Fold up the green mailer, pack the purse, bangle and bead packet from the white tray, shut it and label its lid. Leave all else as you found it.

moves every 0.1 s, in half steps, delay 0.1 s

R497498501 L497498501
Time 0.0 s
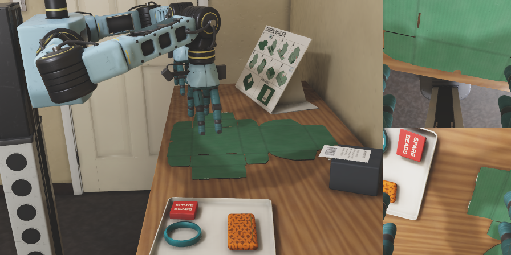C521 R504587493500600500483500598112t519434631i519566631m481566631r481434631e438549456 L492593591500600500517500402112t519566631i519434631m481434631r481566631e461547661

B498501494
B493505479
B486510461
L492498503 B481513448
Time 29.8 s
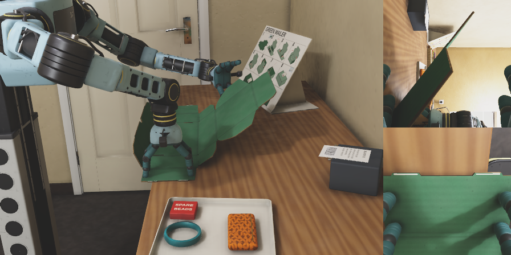C521 R479633523500600500400500503104t519440631i519561631m481561631r481440631e436545468 L530595610533495406498400505112t518566631i519434631m481433631r481566631e440579677

L421438506481518493500
L415446505487518496500
L410456503492520498500
L405468503496520500500m500502500
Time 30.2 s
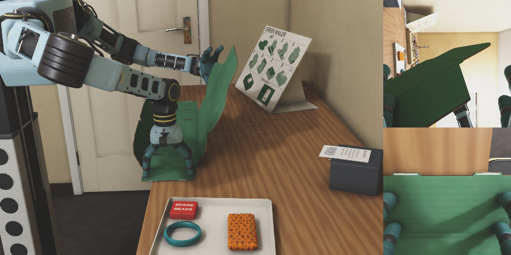C521 R479633523500600500400500503104t519440631i519561631m481561631r481440631e436545468 L516584612523483404496401516112t518566631i519434631m481433631r481566631e432579684

Rm500498501 L402482501500520500500
L400492500500518500500
Ri500498501 L398504499500518500500e452476539
L400514500500518500500e455478534
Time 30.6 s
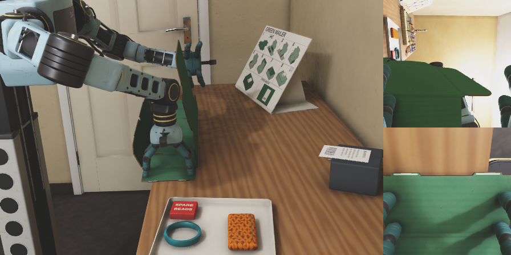C521 R479633523500600500400500502104t519440631i519561631m481561631r481440631e436545468 L501581612514483402497401517112t518566631i519434631m481434631r481566631e423576693

L402528499499518502500e460482527
Rt500500501 L409538500499518502500e464488518
L416550499500516500500e470494512
L422558500500516500500
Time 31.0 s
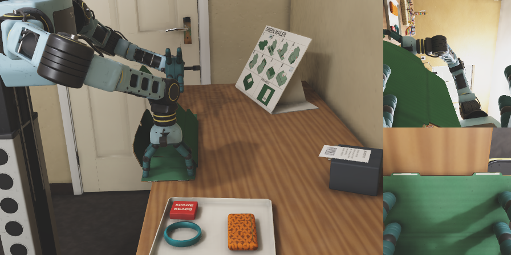C521 R479633523500600500400500502104t519440631i519560631m481560631r481440631e436546468 L481586613503483402500401517112t518566631i519434631m481435631r481566631e415573698

Rm500498500 L434560499m500499500
Ri500498501m500498501r500502501 L447554499
Rt500505501i500491502m500491502r500509502 L463540498m500497500
Rt500509502i500484503m500485503r500516503 L477526498m500495499
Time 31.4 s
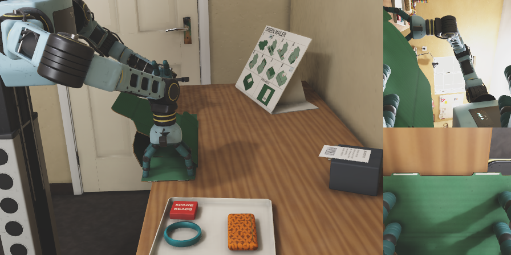C521 R479633523500600500400500502104t518440632i519560631m481560631r481440631e436545469 L470596613498483402500402517112t518566631i519434631m481438632r481566631e410573699

Rt500512502i500480503m500481503r500519503 L488514497500502500500m500494498
Rt500511502i500482503 L495510497m500494497
Rt500508501i500486502m500486502r500513502 L496508498m500493497
Rt500503500i500492501m500492501r500507501 L496508498m500493497
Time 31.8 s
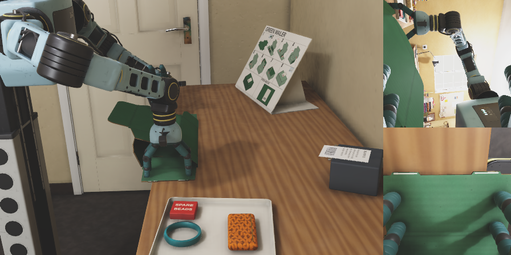C521 R479632523500600500400500503095t518445632i519556632m481556632r481445632e436545468 L468599613497482402500402518112t518566631i519434631m481437633r481566631e409574699

Rt500501500i500496501m500496501r500504501 Lm500492497
Rt500499500i500498501m500498501r500501501 L499504497
Rt500498500i500499501m500499501r500500501 L499504497m500492496
Rt500497500i500500501m500501500r500499500 L499504497
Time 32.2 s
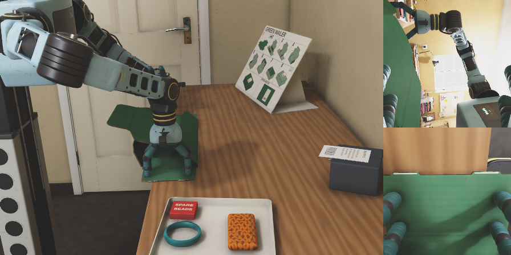C521 R479632523500600500400500503095t518445632i519556632m481556632r481445632e436545468 L467600613497482402500402518112t518566631i519434631m481435632r481566631e409574699

Ri500501500r500498500
Rm500502500 L505498498
Ri500502500r500497500 L527470500m500493497
Rt500499499r500497499 L552438499502498501500m500493497
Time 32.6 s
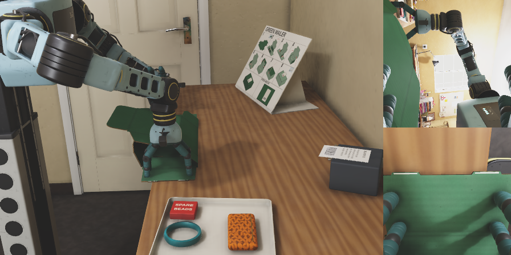C521 R479632523500600500400500503097t518443632i519556632m481556632r481445632e436545468 L467600613497482402501402518112t518566631i519434631m481434631r481566631e409574698

L575422497502492501500
Rm500502499r500496499 L589422495500488500500
Rt500499500 L600434495500484500500
L606448496500482500500m500499500
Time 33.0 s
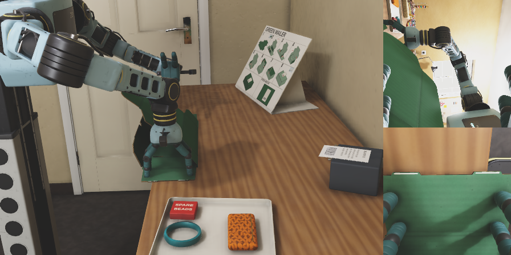C521 R479632523500600500400500503099t518442631i519557632m481557632r481445632e436545468 L481587613501483401500401517112t518566631i519434631m481429629r481566631e413573698

L612464494500480500500m500501500e553514473
L616480494500480500500m500502501e560518463
L619498493500478500500m500503501e562522455
L617516497500478500500m500503502e561524447
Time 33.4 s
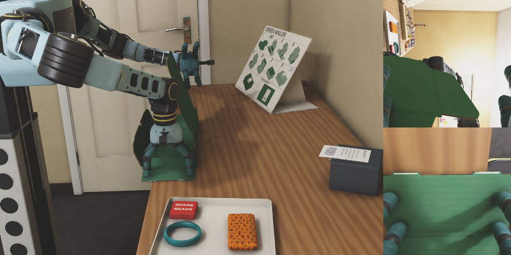C521 R479632523500600500400500503099t518441631i519557632m481558631r481445632e436545469 L501581613512483402498401517112t518566631i519434631m481430629r481566631e423576693

Ri500502500 L610530511500476500500m500503502e557520448
L598538523499478502500
L565532523
L532518511m500501500
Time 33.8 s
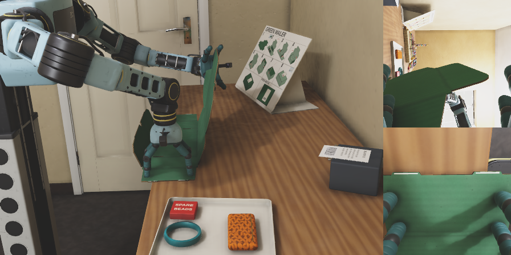C521 R479632523500600500400500503099t518441631i519557632m481558631r481445632e436545469 L520586615524482405496402517112t518566631i519434631m481433631r481566631e433579684

hold
hold
hold
L501506547t500494500i500506500m500506500r500494500
L500512596503498499500t500488500i500512500m500512500r500488500
